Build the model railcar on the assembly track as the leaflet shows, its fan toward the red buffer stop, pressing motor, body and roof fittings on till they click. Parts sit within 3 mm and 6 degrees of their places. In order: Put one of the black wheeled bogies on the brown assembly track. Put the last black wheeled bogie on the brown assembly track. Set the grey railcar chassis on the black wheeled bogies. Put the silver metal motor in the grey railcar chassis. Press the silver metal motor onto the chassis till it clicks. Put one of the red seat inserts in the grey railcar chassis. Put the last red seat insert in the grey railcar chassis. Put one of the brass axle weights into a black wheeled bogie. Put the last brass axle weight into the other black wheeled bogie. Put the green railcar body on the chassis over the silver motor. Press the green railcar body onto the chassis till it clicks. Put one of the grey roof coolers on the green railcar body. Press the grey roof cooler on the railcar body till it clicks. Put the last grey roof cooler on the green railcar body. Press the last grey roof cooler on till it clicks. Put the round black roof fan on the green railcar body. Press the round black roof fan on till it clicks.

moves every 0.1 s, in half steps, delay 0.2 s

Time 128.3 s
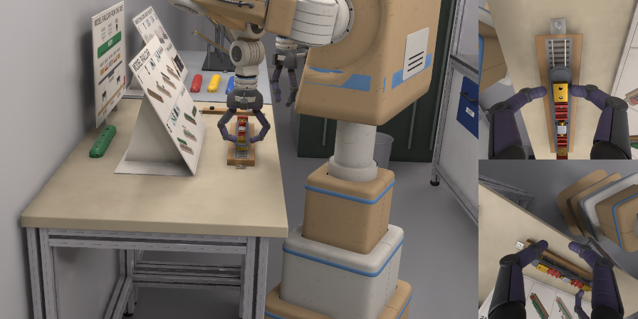C520 R532606682500600500550500413033t500475646i500525646e548513727 L504624636500600500400500501033t500525630i500475631e473526604

R519496531 L496462482499496498500t500514514i500488512
R518496526 L490458465496494498500i500495505
R511498514 L480458439492490499500
L473462417490486500500t500501501
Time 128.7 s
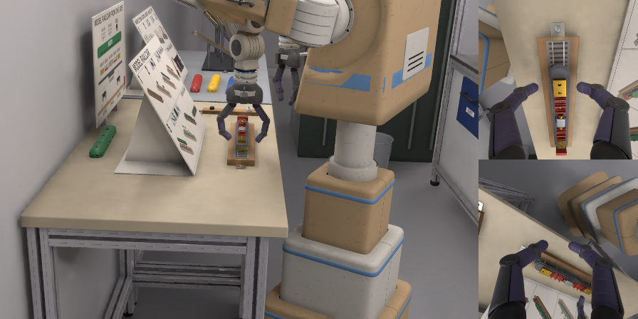C520 R535606687500600500550500413033t500475646i500525646e552513732 L504619635500600500400500500064t500540642i500459644e473522602

L465468400489484499500
L458474395488484497500t500501500e477478406
L453476392486484498500e481476395
L448480393487484500500e490480393
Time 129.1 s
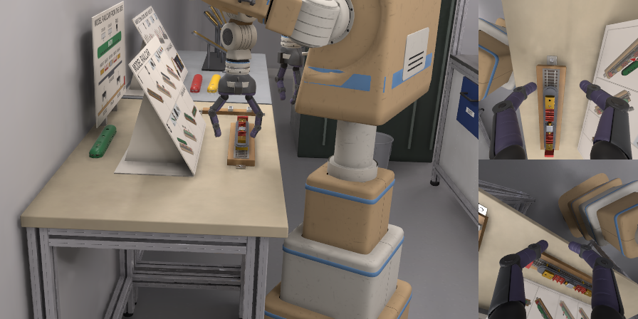C520 R536606689500600500550500413033t500475646i500525646e553513734 L498611619501600494400500491071t500544646i500456646e468516588

L441484396489486499500e500474390
L435486401492490499500e507482390
L427488407e512498389
L420492415498498501500e516512398
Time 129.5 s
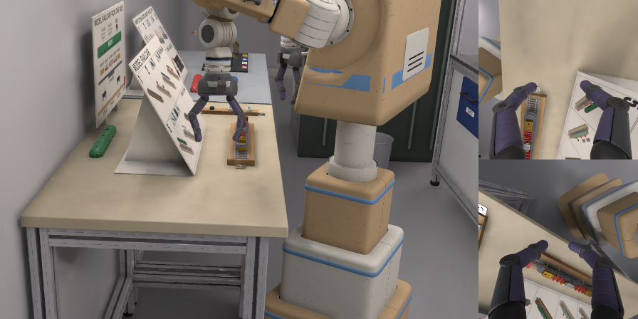C520 R536606689500600500550500413033t500475646i500525646e553513733 L486607597503599487402500480072t500545646i500456646e465511565

L411496423502502503500e521516407
L406498426505506503500e524518417
L404498430508508504500e525520429
R503498500 L403496429511508504500
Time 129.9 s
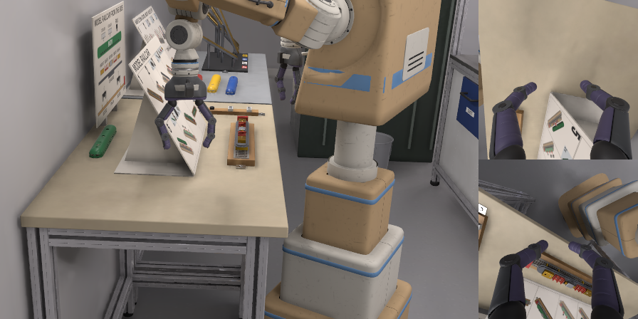C520 R536606689500600500550500413033t500475646i500525646e553513734 L469606579504599487403501478072t500545646i500456646e469513541

L409496427512508506500
L417494431509506505500
L429494449507506505500
L440494469505506503500
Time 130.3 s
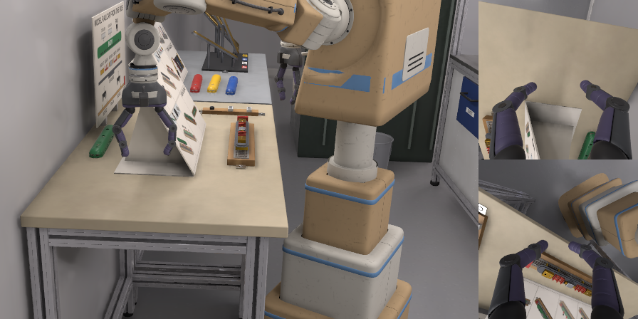C520 R536606689500600500550500413033t500475646i500525646e553513733 L449606564503600495401502483072t500545646i500456646e475518527

L453494486504504505500
L471494495
L487496500
L497496500
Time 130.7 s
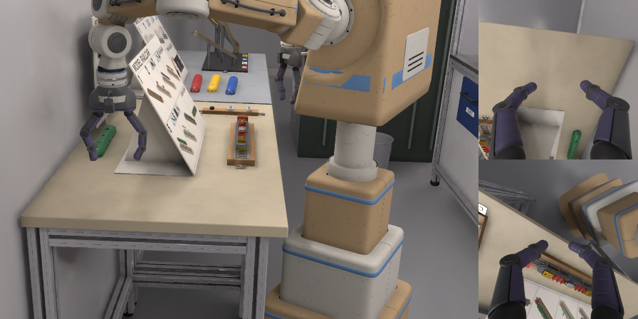C520 R536606689500600500550500413033t500475646i500525646e553513734 L436606557502600501401502487072t500545646i500456646e475519526

hold
hold
hold
hold
L504496502
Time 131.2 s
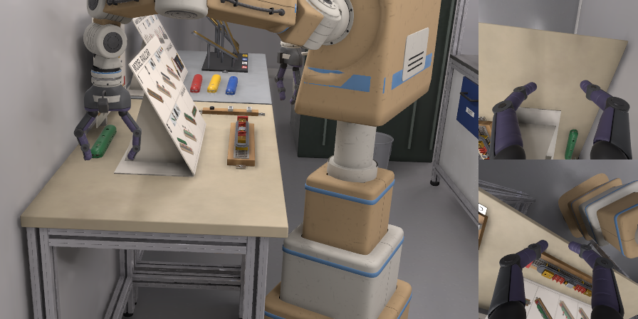C520 R536606689500600500550500413033t500475646i500525646e553513734 L433606557500600500401500487072t500545646i500456646e475519527

L505496503
hold
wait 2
B502500494
B508499480
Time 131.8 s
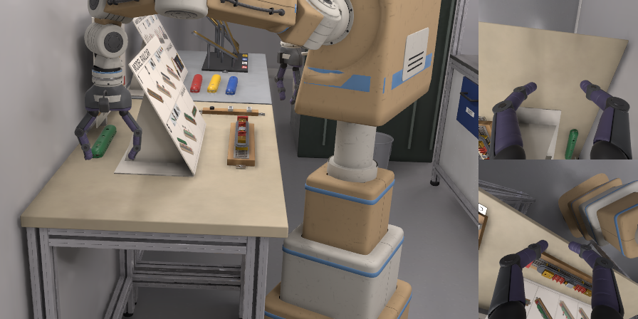C520 R536606689500600500550500413033t500475646i500525646e553513734 L434606557500600500401500487072t500545646i500456646e475519527

B516497463
B522495450
L499496506 B523494447
B520495454
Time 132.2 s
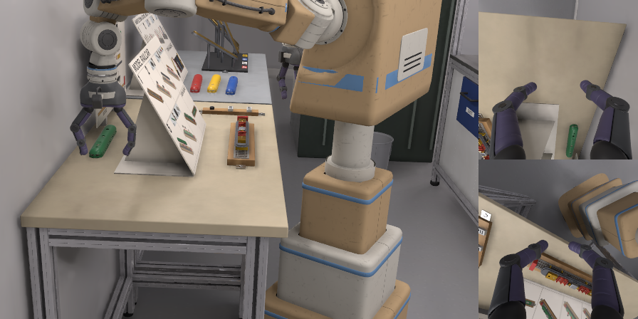C520 R537605692500600500545500411033t500475646i500525646e557513737 L428606567500600501400500493072t500545646i500456646e466519535

B514497469
hold
hold
hold
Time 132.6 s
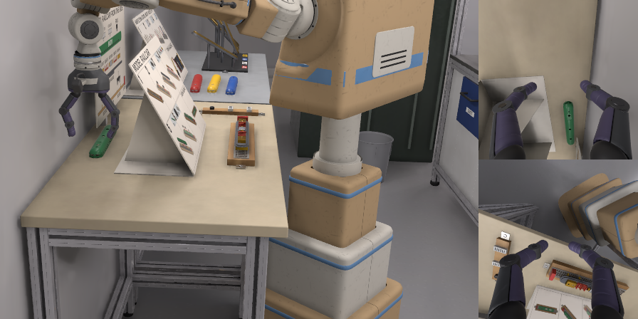C520 R540606704500600500533500406033t500475646i500525646e566513744 L415606593500600500400500505072t500545646i500456646e450519555

hold
hold
L504496518
L503496533503498500500
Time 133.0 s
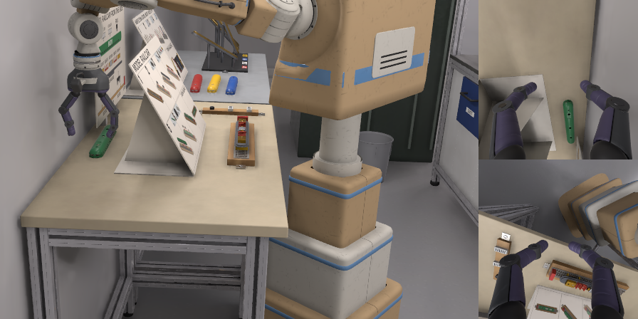C520 R541605703500600500533500406033t500475646i500525646e566513744 L415606593500600500400500506072t500545646i500456646e450519556

L502494557503496500500
L502494577503494500500
R503498500 L503498600503494500500
L501506614506494501500
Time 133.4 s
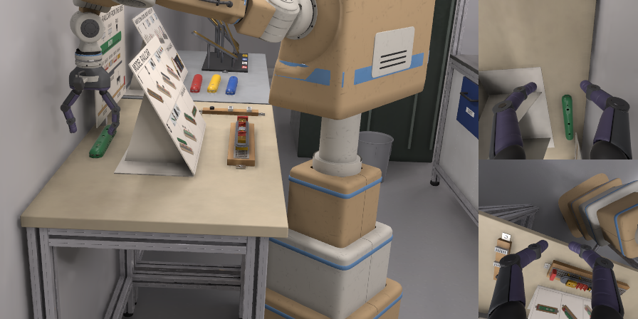C520 R541605703500600500533500405033t500475646i500525646e566513744 L415605600500600501400500504072t500545646i500456646e448518561

L505520616506494501500
L507532615506496501500
L503540610506498501500
L497542602
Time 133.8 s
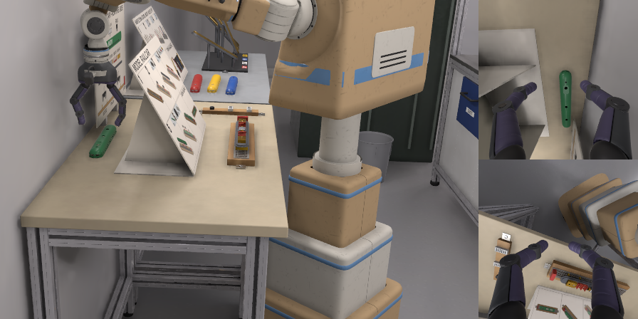C520 R541606704500600500533500406033t500475646i500525646e566513744 L415608623500600504400500500072t500545646i500456646e445518579

L493538587
L491530569502498503500
L492520545
L495512527
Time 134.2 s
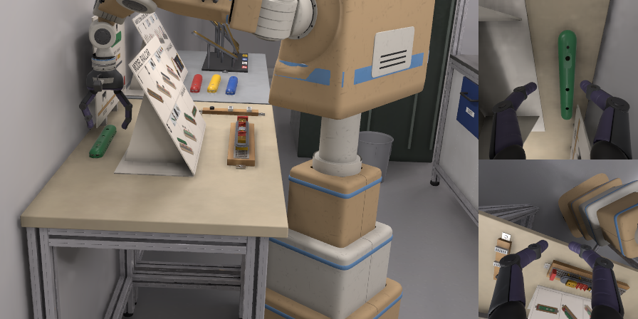C520 R541606704500600500533500406033t500475646i500525646e566513744 L415617645501600505400501499072t500545646i500456646e446526601

L497504510
hold
hold
hold
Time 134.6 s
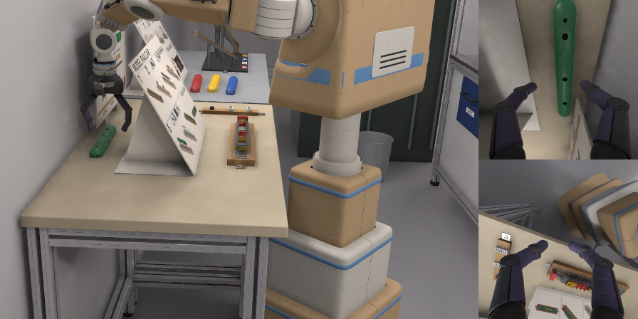C520 R541606704500600500533500406033t500475646i500525646e566513744 L413621652500600506400500498072t500545646i500456646e448530609

hold
hold
L505498496
hold
hold
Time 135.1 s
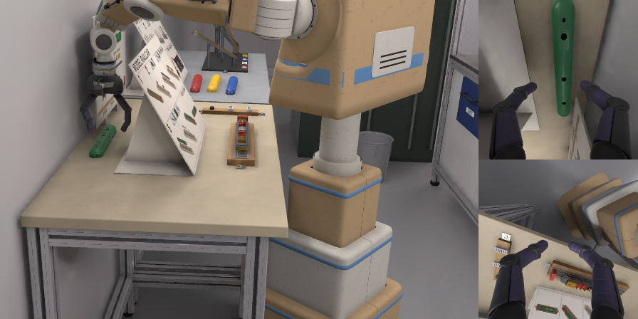C520 R541606704500600500533500406033t500475646i500525646e566513744 L413621652500600506400500498072t500545646i500456646e448530609

hold
L504510499
L506522501502502499500
L504526502
L504524502
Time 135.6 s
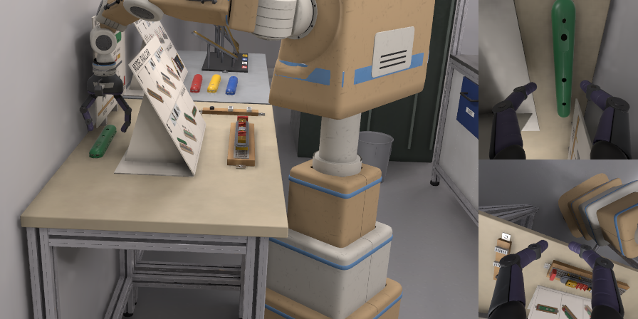C520 R541605704500600500533500406033t500475646i500525646e566513744 L413622652500600506400500498072t500545646i500456646e448530609

L506520501
L504512502
L503506500
L503500498
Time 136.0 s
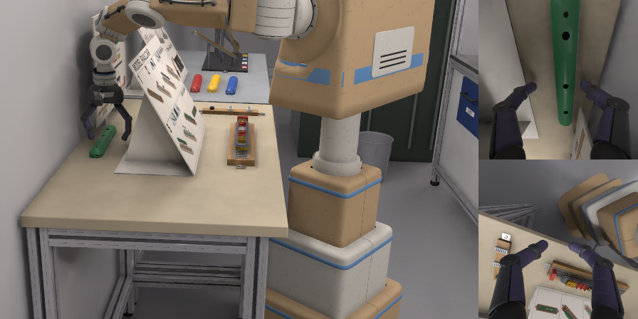C520 R541606704500600500533500406033t500475646i500525646e566513744 L413628652501600507400501499072t500545646i500456646e449535611

hold
hold
L512496498
L517496499
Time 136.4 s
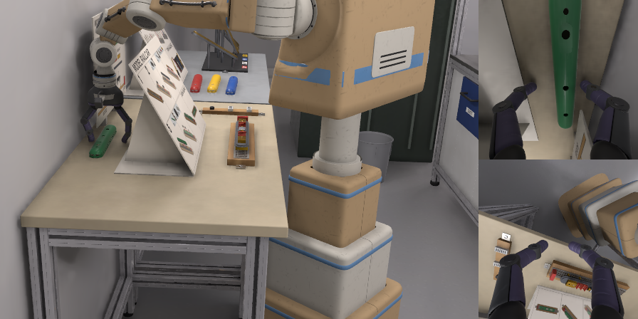C520 R541606704500600500533500406033t500475646i500525646e566513744 L413629652500600507400500499072t500545646i500456646e449535611

L517496499
L514496499
hold
L506498498
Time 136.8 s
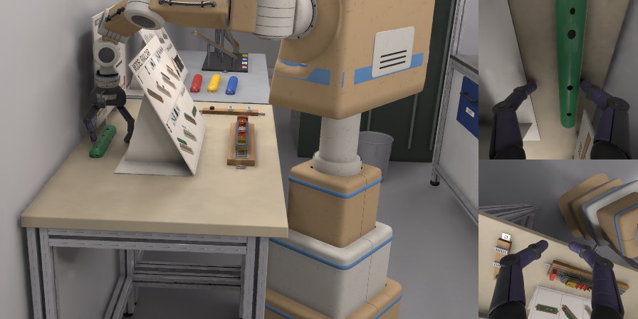C520 R541606704500600500533500406033t500475646i500525646e566513744 L415629653500600507400500499072t500545646i500456646e448535609

L506498498t500499501
hold
hold
Lt500498500
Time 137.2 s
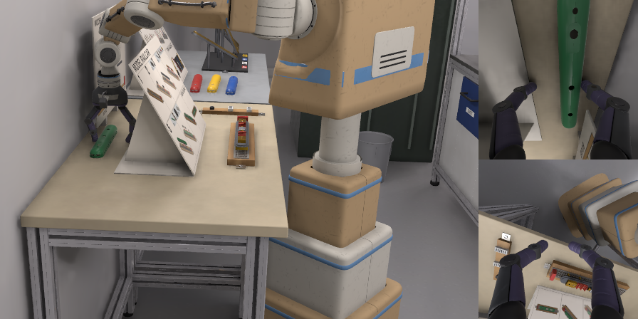C520 R541606704500600500533500406033t500475646i500525646e566513744 L416629653500600507400500499073t500546646i500456646e448535609

Lt500500499i500506492
L500494497t500501500i500512484
L498492497503500500500t500499500i500509489
L495488497506500501500t500493498i500502502
L493486495508500501500t500488495i500503505
L493486495508500501500t500495494i500502495
